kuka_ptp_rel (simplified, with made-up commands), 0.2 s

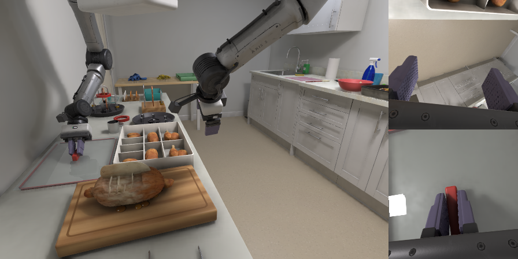R joints -29 19 -26 96 29 -21 145, 212 -123 33, 51 48 -72, 69 -73 0, 16. L joints -26 76 -45 127 65 -56 -7, 40 329 189, -48 -29 -83, -59 -60 55, 94. Torso joints 767. Base. Camera 599 613 393, -80 -47 -36, -51 86 -1

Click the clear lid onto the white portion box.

R: PTP_REL {A1 0.69, A2 1.49, A3 -1.86, A4 0.22, A5 -3.08, A6 0.71, A7 4.81}
R: GRIP(0.0)
L: PTP_REL {A1 0.02, A2 -0.05, A3 0.00, A4 -0.02, A5 -0.01, A6 -0.03, A7 0.00}
